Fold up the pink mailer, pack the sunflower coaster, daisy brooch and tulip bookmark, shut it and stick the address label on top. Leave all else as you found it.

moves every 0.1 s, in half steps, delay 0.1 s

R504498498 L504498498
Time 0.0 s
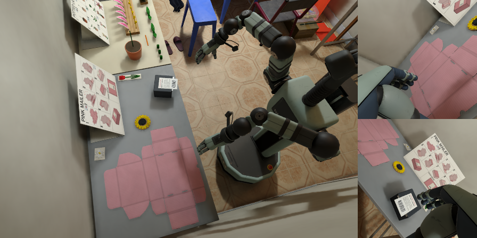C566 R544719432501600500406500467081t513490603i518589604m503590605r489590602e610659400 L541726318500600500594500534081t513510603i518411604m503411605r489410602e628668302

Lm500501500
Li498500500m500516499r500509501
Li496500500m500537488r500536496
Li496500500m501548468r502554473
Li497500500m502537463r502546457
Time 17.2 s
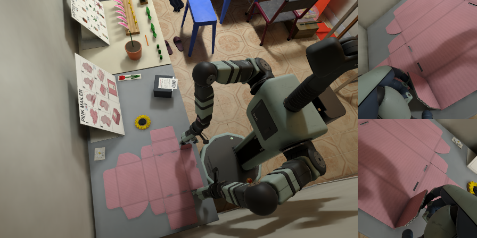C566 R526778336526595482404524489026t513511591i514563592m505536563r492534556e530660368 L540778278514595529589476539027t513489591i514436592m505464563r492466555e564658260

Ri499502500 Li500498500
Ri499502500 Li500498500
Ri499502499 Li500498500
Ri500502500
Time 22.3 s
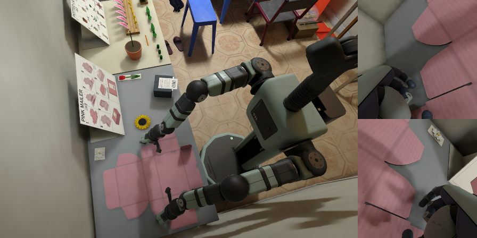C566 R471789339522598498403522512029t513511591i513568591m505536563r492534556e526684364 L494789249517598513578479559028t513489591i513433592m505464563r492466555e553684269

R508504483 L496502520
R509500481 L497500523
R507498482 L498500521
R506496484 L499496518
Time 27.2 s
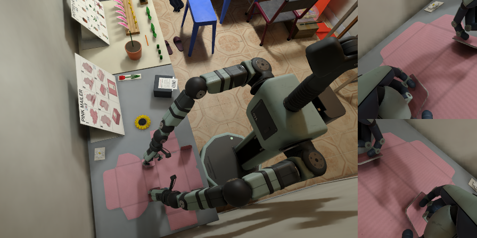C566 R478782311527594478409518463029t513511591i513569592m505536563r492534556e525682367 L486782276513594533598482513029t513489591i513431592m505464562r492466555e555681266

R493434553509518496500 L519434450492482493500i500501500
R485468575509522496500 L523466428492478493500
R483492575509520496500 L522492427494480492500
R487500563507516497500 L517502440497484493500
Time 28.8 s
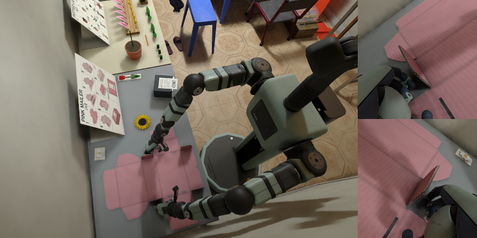C566 R478790326528593477405524481029t513511591i513568591m505536563r492534556e523683372 L494790262513593534592476530029t513489591i513432592m505464562r492466555e557684260

R529502496 L523502518500502500500
R547500507 L542498521500502500500
R571500521500502500500 L563500524500504500500
R583500529500504500500i500499500 L575500526
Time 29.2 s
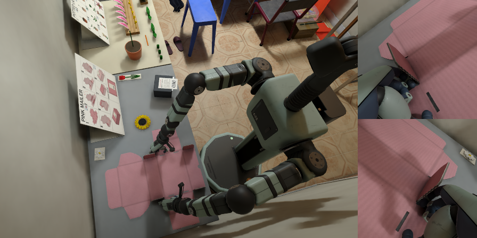C566 R487791326527593477405523480029t513511591i513568591m505536563r492534556e524682371 L501791267513594533593477528029t513489591i513432592m505464562r492466555e557682260

R580500528 L572498525500502500500i500501500
R571500525500502500500 L564498522500502500500
R563500522500502500500 L556500519500504500500
R555500519 L551500517
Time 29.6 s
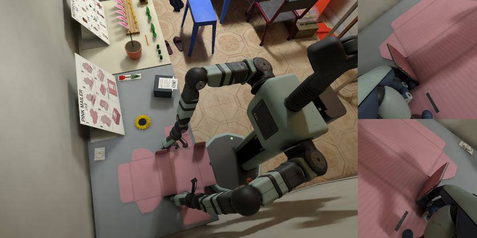C566 R502791332526594476404522482028t513511591i513568591m505536563r492534556e524676373 L515791272513594533594478526029t513489591i513432592m505464562r492466555e558676259

R551500517499502498500 L547500516
R546500515 L541500514499502498500i500501499
R539500513 L536500512
R531500510500502500500 L529500511
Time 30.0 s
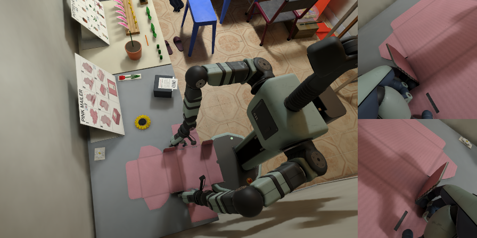C566 R512791335526593476404523483028t513511591i513568591m505536563r492534556e524674374 L525791275514594532594477525028t513489591i513433591m505464562r492466555e559673258

R522500510i500500501 L520498506
R504494514502502499500 L506492493
R485482520504504498500 L493480479499498498500i500500501
R479448527512506501500 L491448469489496496500
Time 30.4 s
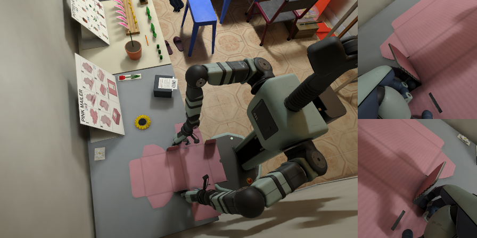C566 R515790337526593476404523485028t513511591i513568592m505536563r492534556e524673374 L527790275514594532594477525028t513489591i513433591m505464562r492466555e560672258

R483414532521502504500 L495416465478496495500
R485394524525490506500e542400496 L496394471472508497500
R485398515523482507500e545410502 L494396481475518498500
R491436509513486505500 L494434492487516499500
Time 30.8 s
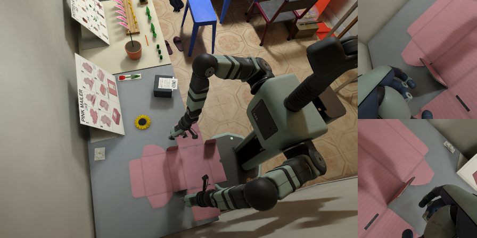C566 R510772343523597490404522485028t513511591i513568592m505536563r492534556e530657375 L526772268517597518594479526028t513489591i513433592m505464562r492466555e564656263

R496476502505494502500
L499500498
hold
R503500501
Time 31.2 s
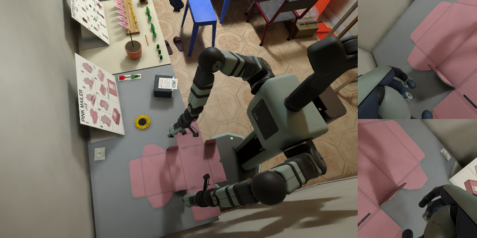C566 R509767344522597496404521482028t513511591i513568592m505536563r492534556e534650375 L525767267518597513595479522028t513489591i513433592m505464562r492466555e566649266

hold
hold
R505498502 L503498503
hold
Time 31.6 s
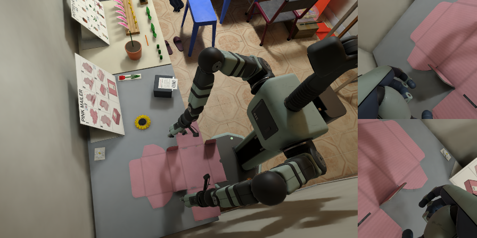C566 R509767344522597496404521482028t513511591i513568592m505536563r492534556e534650375 L525767267518597513595479522028t513489591i513433592m505464562r492466555e567649266

R503500501
hold
hold
B496501499
B485503498
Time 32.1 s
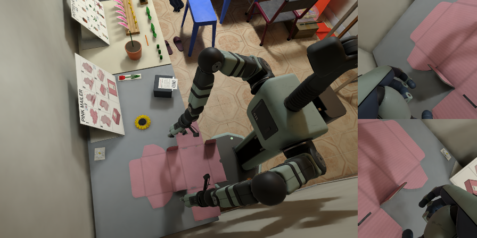C566 R510767344522597496404521482028t513511591i513568592m505536563r492534556e534650375 L525767267518597513595479522028t513489591i513433592m505464562r492466555e567649266

B470506495
L512494501498500501500 B457509493
L514492502 B448511491
B444511491
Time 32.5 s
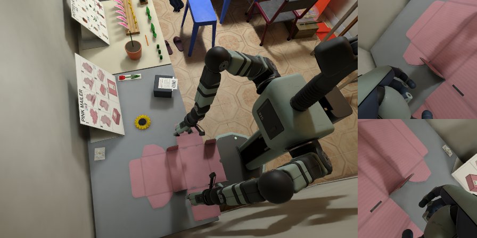C566 R520768346522597495404521483028t513511591i513568592m505536563r492534556e546649377 L535767269519597513595479521028t513489591i513433592m505464562r492466555e577649268

B446511492
B455509493
B468507494
B483504497
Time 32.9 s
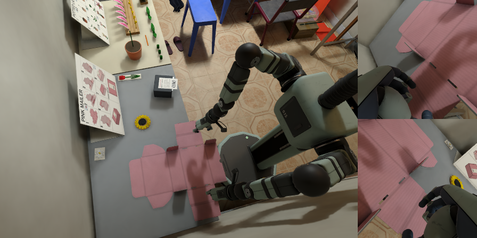C566 R545767351521598495403520485028t513511591i513568592m505536563r492534556e569650381 L558766273519598512596480518028t513489591i513433592m505464562r492466555e598649271

hold
hold
hold
hold
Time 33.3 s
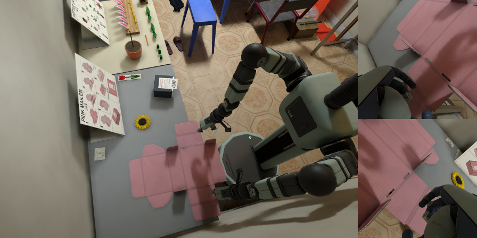C566 R548767351522597495403521486028t513511591i513568592m505536563r492534556e574650381 L560767273519597512596479518028t513489591i513433592m505464562r492466555e601650271

hold
hold
hold
hold
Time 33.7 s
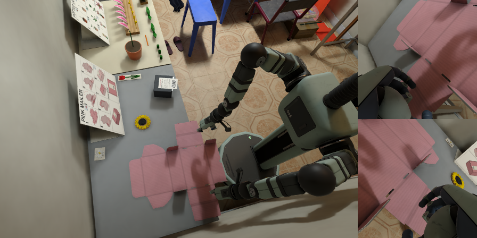C566 R549767351522597495403521486028t513511591i513568592m505536563r492534556e574649381 L561767274519597512596479518028t513489591i513433592m505464562r492466555e602649271

hold
hold
Lt500501501i500498502m500500501
Lt501504507i500493508m499499511r500501505
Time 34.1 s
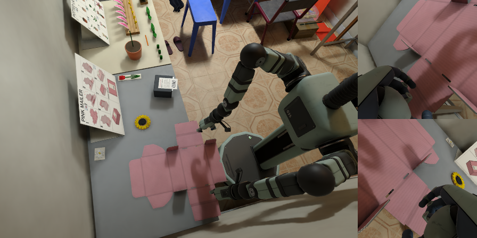C566 R548767351522597495403521486028t513511591i513568592m505536563r492534556e574650381 L560767274519597512596479518028t513489591i513433592m505464562r492466555e602649271

Lt501512512i502486512m498489529r499498524
Lt501518512i503482510m498464540r498474544
Lt501517506i505486504m499454531r498452541
Lt499511501m500457515r499451525
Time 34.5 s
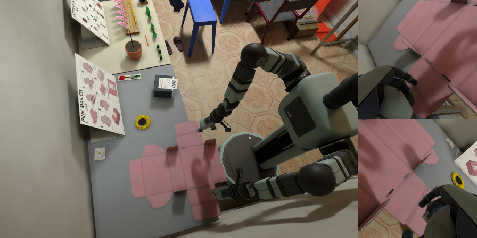C566 R548767351522597495403521486028t513511591i513568592m505536563r492534556e574650381 L560767274519597512596479518043t514496600i513421602m504460582r491468569e602649271

Lt498505499r499464505
Lm500488500r500483499
Lr500492498
Lr500496499
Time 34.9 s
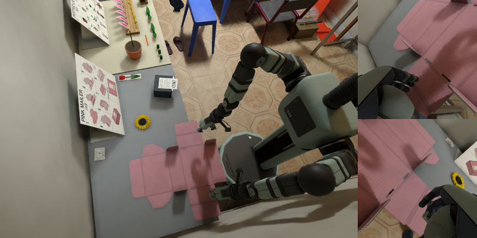C566 R548767351522597495403521486028t513511591i513568592m505536563r492534556e574650381 L560767274519597512596479518081t513510603i518414605m504412606r489414603e602649271

Rt500499501i500501502m500500501
Rt501496507i500506508m499501511r500499505 Lr500499500
Rt501488512i502514512m498514531r499503524
Rt501482512i503518510m498534540r498527544
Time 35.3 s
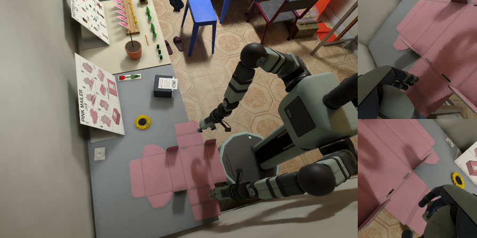C566 R548767351522597495403521486030t513510593i513570595m505536565r492533557e574650381 L560767274519597512596479518081t512511603i518414605m503410606r489410602e602649271

Rt501483506i505514504m499547530r498550541
Rt499489501m500541513r499550523
Rt498495499m500525502r499535504
Rm500511500r500516498
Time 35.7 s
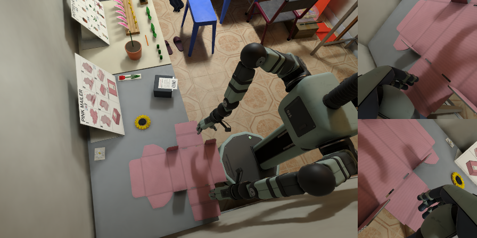C566 R548767351522597495403521486075t514493604i516588604m503572605r490565603e574650381 L560767274519597512596479518081t512511603i518414605m503410606r489410602e602649271

hold
Ri500502500m500500499r500501499 Li500499499m500501499
R499498492499498503500t500503501i500498500m500496500r500496500 L492496501497508503500t500496501i500502500m500504500r500504500
R493496475498492505500t500507501i500495500m500492500r500492500 L476492504495520509500t500493501i500505500m500507500r500508500
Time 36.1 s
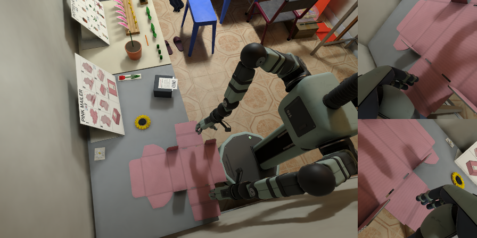C566 R548767351522597495403521486081t512489603i518585605m503589605r489589602e574650381 L560767274519597512596479518081t512511603i518414605m503410606r489410602e602649271

R489496465499490507500t500510501m500494500r500494500 L465492505492528512500t500490501i500507499m500510500r500510500
R486496463499490507500t500507501i500496500m500495500r500495500 L462492504491532515500t500489501i500505499m500511500r500511500
R487496462499488507500t500505500i500497500m500495500r500496500 L462490504493532514500t500489500m500511500r500511500
R488494464499488507500t500505500i500497500m500497500 L460490505493532514500t500489500i500504499m500511500r500511500
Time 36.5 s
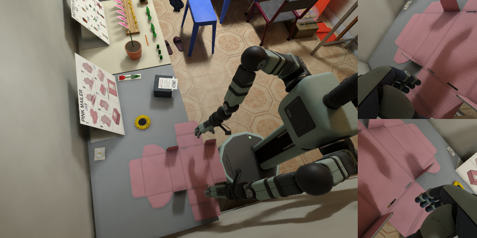C566 R546767345518598495404516479070t513498605i518580606m503582605r490582602e574651378 L553766274513599504599487500066t513501605i517424606m503420605r490420602e601650272

R488494464499490507500t501521500i500489501m500494500 L463490506490532513500t500489500i500507500m500512500r500511500
R488496464497490508500t500501500i500499500m500499500r500499500 L463492506490532513500t500489500i500510500m500512500r500511500
R488496464497490508500 L463490506493530514500t500489500i500511500m500511500r500511500
R486496464499490507500m500501500 L462490504493530514500i500510500m500505500r500505500
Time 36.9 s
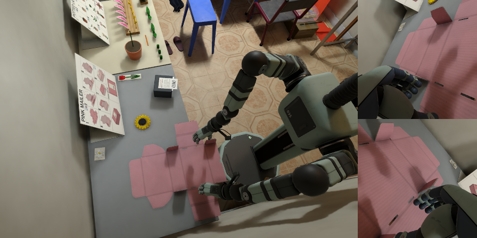C566 R543766337513599495405511471052t513511605i517573606m503577605r490579602e575652374 L544764274503600496597496477044t512488605i517431606m503434605r490434602e599653272

R486496464499488507500t500495499 L462492504493532514500t500497500i500505500m500504500r500504500
R488496464497488508500 L463492506493532514500t500501500m500501500
R488494464497490508500 L465492505492532512500t501490498i500507499m500505499
R486494464499490507500 L465492505491532510500t500499500i500502500m500501500
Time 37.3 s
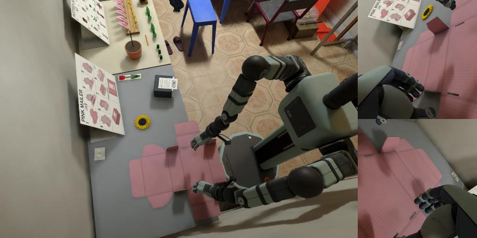C566 R539765329508599494407506463063t513502604i518577606m503578605r490578602e575654370 L535762275492599491589504455030t512482605i517439606m504441605r490440602e598656270

R488498464499490507500 L468494506490532507500t501492499i500506499m500502500
R488502464499490507500 L469494505489532505500t500503500i500498500m500498500
R492508467500490504500 L471496504488532503500t500502500
R493518470501492502500 L473498503489532500500
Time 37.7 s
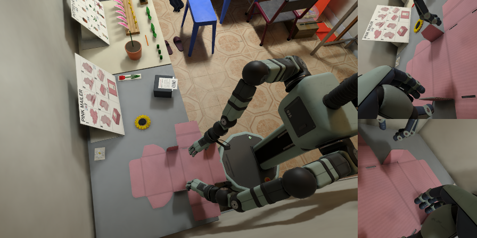C566 R537765321504600494409501458064t513501604i518577606m503578605r490578602e576656366 L528761275484598488578505437021t513477604i517444605m504443605r490441602e595661271

R496526476500494500500e487538490 L476500504488532499500
R498532481501496497500e480544500 L476498506488532497500
R501536487503496497500e482544499 L477498508488532497500
R501536488503498497500e490540491 L479500507488532497500
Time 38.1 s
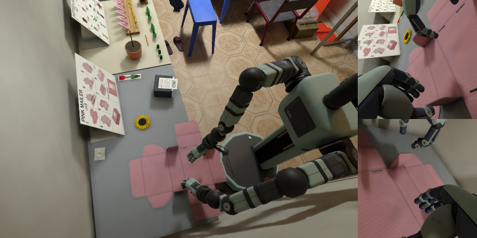C566 R535770315504600495412501453064t513501604i518577606m503578605r490578602e574663364 L522761275481597484560498420026t513479604i517441605m503441605r490441602e593667272

R503536488503498497500e493542485 L480504505488532497500
R502536486503498497500e491544491 L479506503488532497500
R503532488503498497500e490542498 L482514504489526496500
R502526490503498497500e491538500 L488526503492518497500
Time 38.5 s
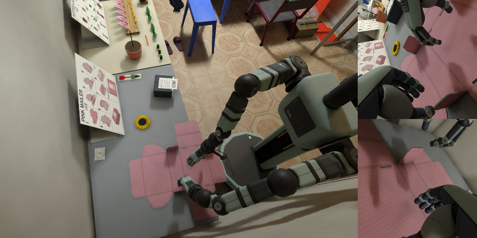C566 R535779311507600498413505451064t513501604i518577606m503578605r490578602e572671362 L516762276479596479536488408026t513479604i517441605m503441605r490441602e590676272

R501526497e493536499 L497526503
R502530499
R503530501
R503524503
